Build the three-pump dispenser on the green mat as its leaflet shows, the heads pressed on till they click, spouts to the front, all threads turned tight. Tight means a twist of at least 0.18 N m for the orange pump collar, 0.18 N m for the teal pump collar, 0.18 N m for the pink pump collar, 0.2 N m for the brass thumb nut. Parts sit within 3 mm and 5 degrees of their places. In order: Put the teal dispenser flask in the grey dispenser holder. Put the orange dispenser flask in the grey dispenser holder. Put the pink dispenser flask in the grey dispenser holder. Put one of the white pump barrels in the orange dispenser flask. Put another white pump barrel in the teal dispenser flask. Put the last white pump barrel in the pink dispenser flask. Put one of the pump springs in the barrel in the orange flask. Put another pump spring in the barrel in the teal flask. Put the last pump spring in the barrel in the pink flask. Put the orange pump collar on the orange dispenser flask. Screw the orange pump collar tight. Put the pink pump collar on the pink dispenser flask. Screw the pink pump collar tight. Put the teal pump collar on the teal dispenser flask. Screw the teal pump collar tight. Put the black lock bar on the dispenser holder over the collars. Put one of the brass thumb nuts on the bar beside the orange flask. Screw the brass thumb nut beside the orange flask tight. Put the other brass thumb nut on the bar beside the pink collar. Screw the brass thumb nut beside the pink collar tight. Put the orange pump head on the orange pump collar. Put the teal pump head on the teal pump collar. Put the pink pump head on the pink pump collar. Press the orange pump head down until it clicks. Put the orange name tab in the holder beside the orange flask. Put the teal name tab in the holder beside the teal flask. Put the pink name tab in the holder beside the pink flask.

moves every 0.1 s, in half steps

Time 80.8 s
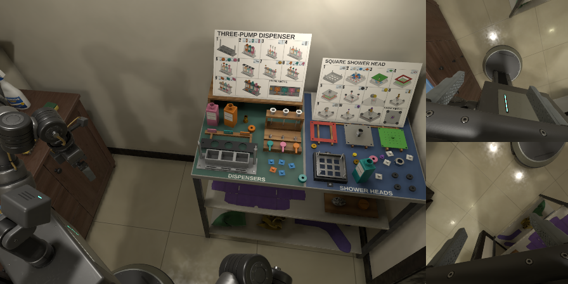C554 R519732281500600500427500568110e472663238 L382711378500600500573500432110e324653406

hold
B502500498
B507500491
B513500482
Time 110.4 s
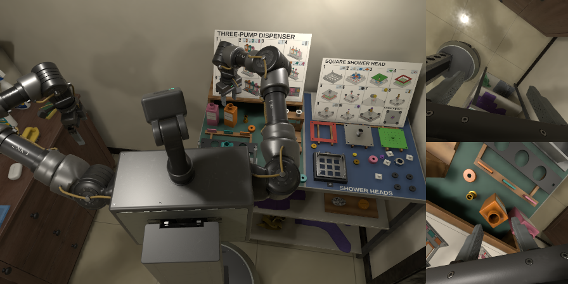C554 R503766496499600500420499439050e537673447 L363728430500600500483500599110e324654383

R505524504e495512504
R502506501500502500500
R500498500
hold
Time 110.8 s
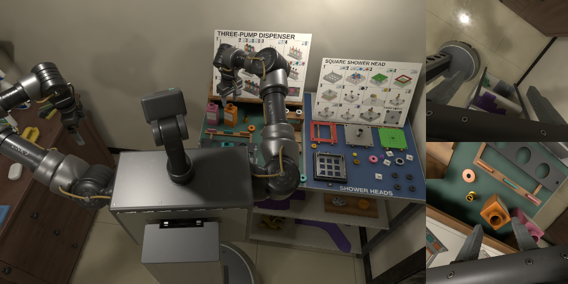C554 R503767496499600500419499441050e536675447 L363728430500600500483500599110e324654383

R500502500
R503516500
R506530499
R506534499e508532506
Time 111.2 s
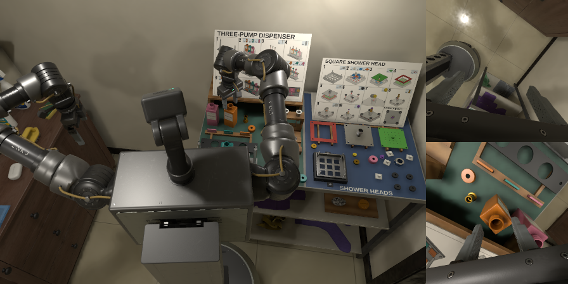C554 R504772496500600500419499441050e537677448 L363728430500600500483500599110e324654383

R503530500e506530505
R500518500e503518502
hold
hold
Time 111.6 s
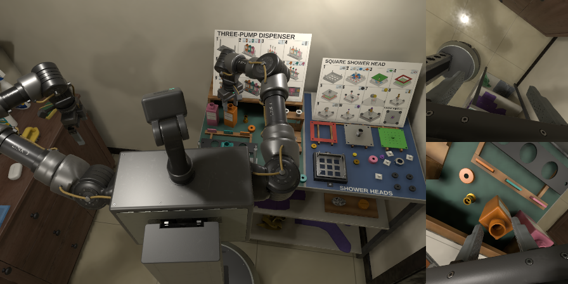C554 R504775496499600500419499441050e538681449 L363728430500600500483500599110e324654383

R498498499500500500473
hold
hold
hold
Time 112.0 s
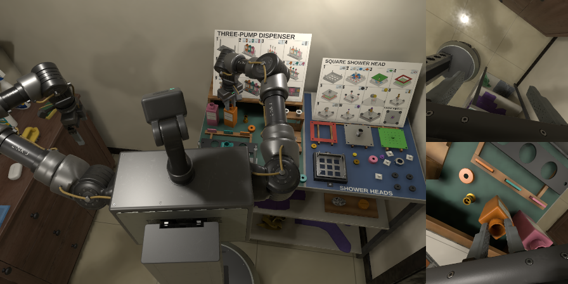C554 R504775496499600500419499441026e537681449 L363728430500600500483500599110e324654383

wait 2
R500478500500500500496
R500452500
R501422498
R501406496500498500500
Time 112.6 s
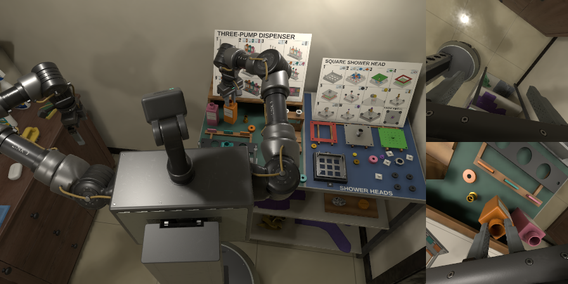C554 R504765496499600500419499441026e538675447 L363728430500600500483500599110e324654383

R494400481500492500500
R485404464500488500500e511426476
R476418442500486500500e516430475
R469432424500486500500e521442476
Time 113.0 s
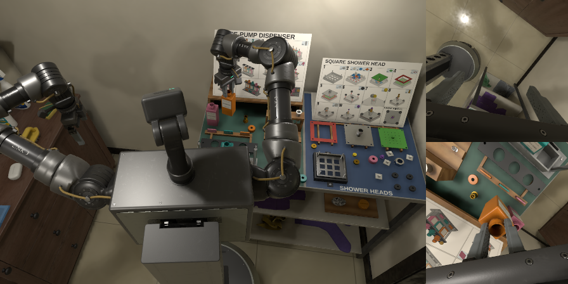C554 R501745489499600500424500435026e541660443 L363728430500600500483500599110e324654383

R466450412498486499500e522454477
R464464405497486500500e517464480
R459476402497486500500e507464480
R457490400500486500500e497464480
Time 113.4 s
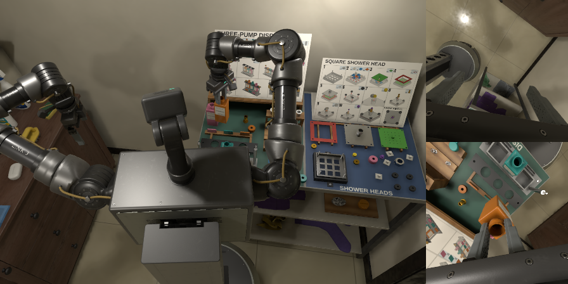C554 R493737469500600500431500427026e545651438 L363728430500600500483500599110e324654383

R457506398500486500500e491478488
R457520400497486500500e486496499
R463542412497486500500e479516512
R472562431499486502500e476540525
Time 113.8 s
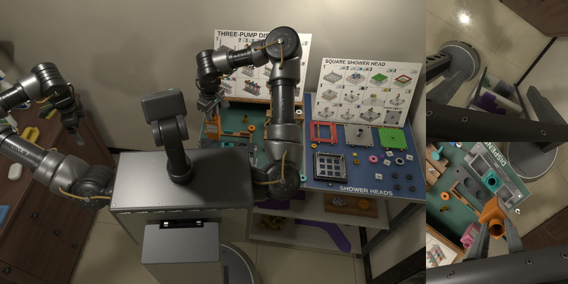C554 R484741448500600500440500420026e541649437 L363728430500600500483500599110e324654383

R482578457499488502500e479558532
R491584478499492502500
R496570492
R500550497
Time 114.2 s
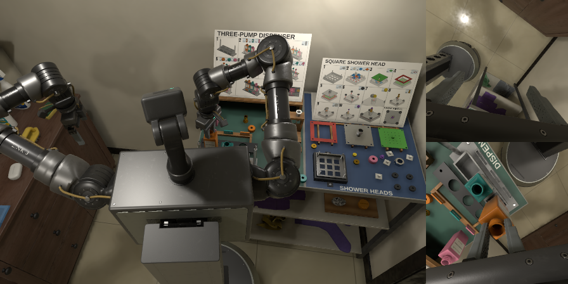C554 R481757442499600500445499417026e538661443 L363728430500600500483500599110e324654383

R500526500
hold
hold
hold
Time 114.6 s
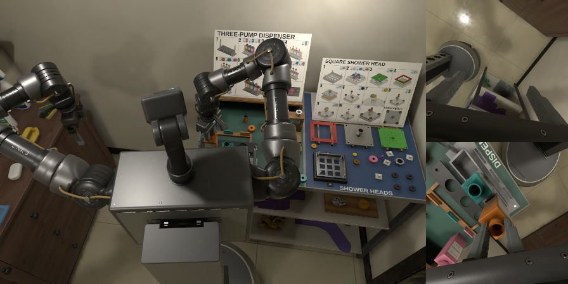C554 R481760442499600500445499417026e537664444 L363728430500600500483500599110e324654383

R503516500500498500500
R504534498
R503542500
R500542500
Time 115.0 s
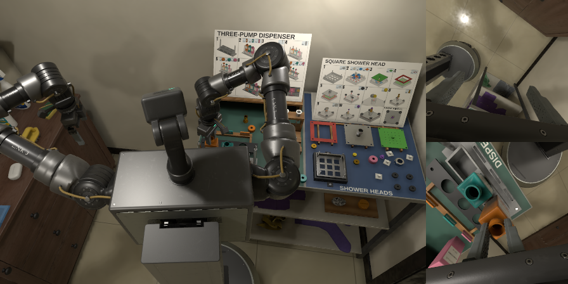C554 R482767442499600500445499416026e537669446 L363728430500600500483500599110e324654383

R500540500
R500534500
R500520500
hold
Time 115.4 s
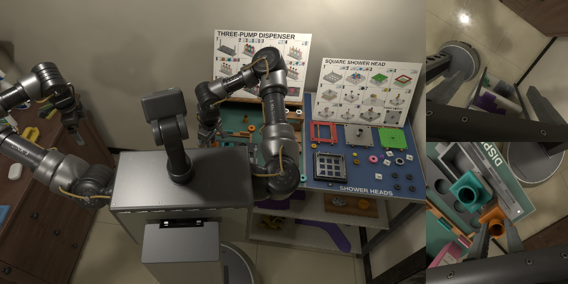C554 R482773442499600500445499416026e536674447 L363728430500600500483500599110e324654383

R501500498
hold
R501500498500500500516
hold
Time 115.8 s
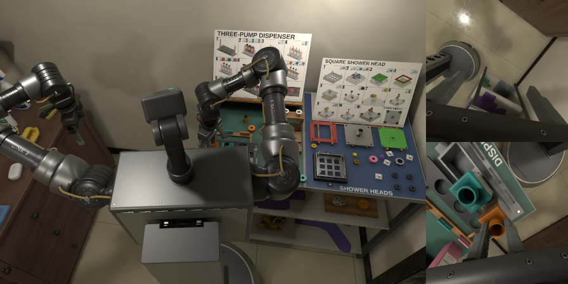C554 R482773442499600500445499416026e536674447 L363728430500600500483500599110e324654383

hold
hold
hold
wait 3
R500478503500502500500e498476493
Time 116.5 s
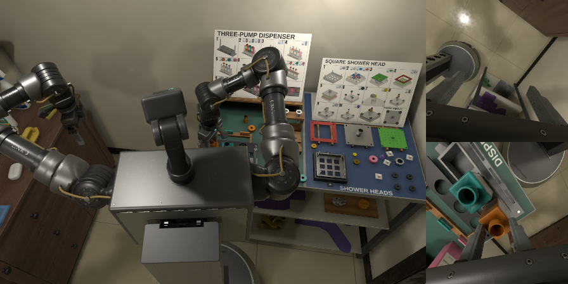C554 R482773442499600500445499416042e536674447 L363728430500600500483500599110e324654383

R501452506500504500500
R501426518500508500500
R501414536498512499508
R500416560498514499500
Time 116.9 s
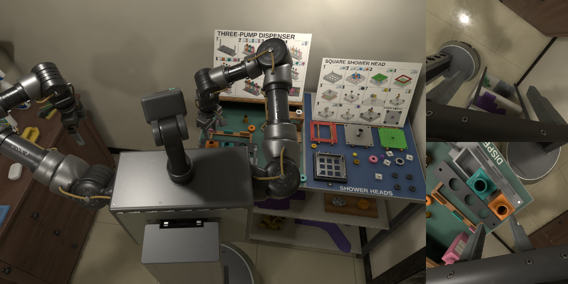C554 R482757448499600500440499420042e538664444 L363728430500600500483500599110e324654383

R500430580500516500500
R500450597500516500500e488474489
R501470606500514500500e474488495
R499490607501514498500e460506503
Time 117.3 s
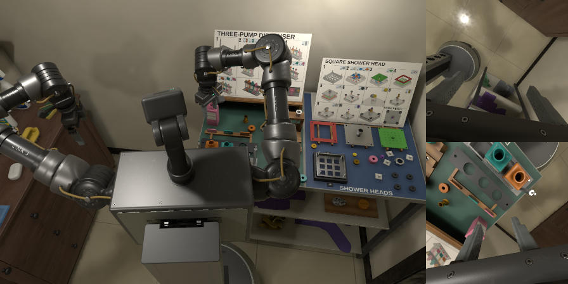C554 R482747469499600499431499428050e536658442 L363728430500600500483500599110e324654383

R499508607501514498500e450524510
R499530604503514500500e442540514
R500546600503514500500
R499564584500514500500
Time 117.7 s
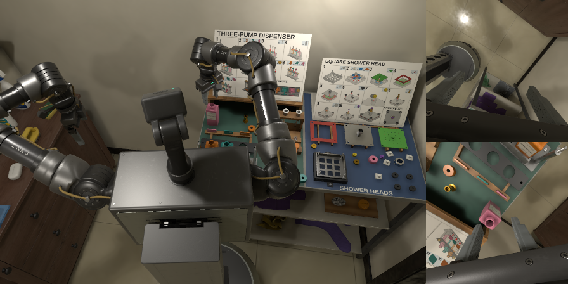C554 R482754491499600499423499436050e524666444 L363728430500600500483500599110e324654383

R499574564500514500500
R500568537503510500500
R501552516503506500500
R502530504
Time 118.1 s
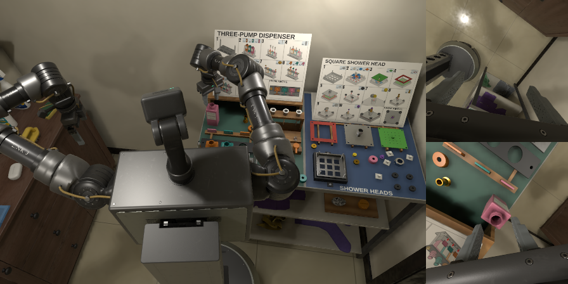C554 R482767498499600499419499441050e515679447 L363728430500600500483500599110e324654383

hold
hold
hold
R500518500
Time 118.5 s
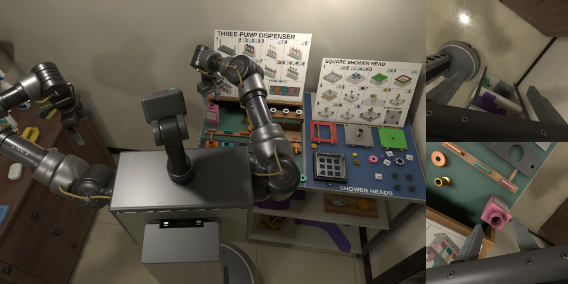C554 R482767498499600500419499441050e515680447 L363728430500600500483500599110e324654383

R500534500
R500538500
R502532501
R501520498
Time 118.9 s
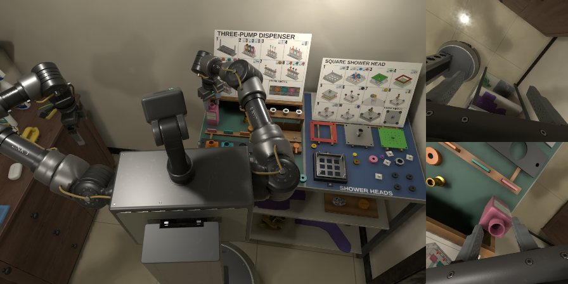C554 R482775498499600500419499441050e515685447 L363728430500600500483500599110e324654383

hold
hold
R500500500500500500473
hold
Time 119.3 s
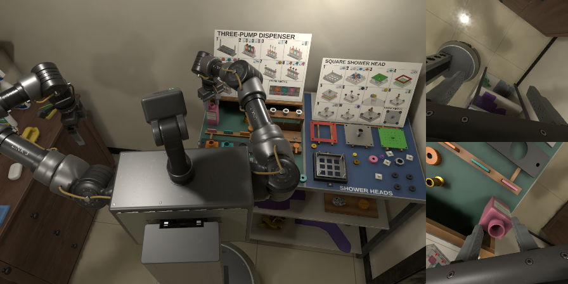C554 R482775498499600500419499441050e515686447 L363728430500600500483500599110e324654383

hold
hold
hold
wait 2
R501498498500500500497
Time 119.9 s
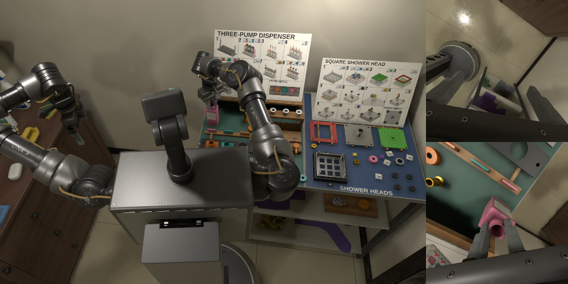C554 R482775498499600500419499441026e515686447 L363728430500600500483500599110e324654383

hold
hold
R500500500
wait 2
R500476500
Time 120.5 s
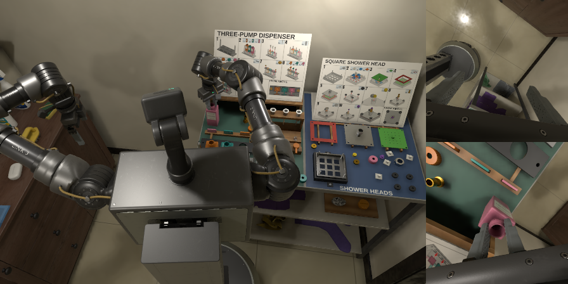C554 R482775498499600499419499441026e515686447 L363728430500600500483500599110e324654383

R500450500
R503420500e504440491
R504402495
R512394481
